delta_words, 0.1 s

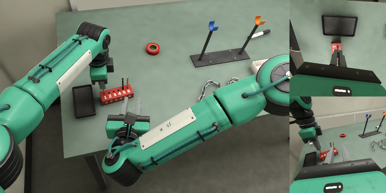R -1 555 343, 8 24 97, 99 -10 -6, 26. L -107 622 453, 2 100 0, -12 1 99, 5. Camera 715, 5 83 55, 100 -6 0

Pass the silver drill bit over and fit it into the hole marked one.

R right 0 L down 5 close 5
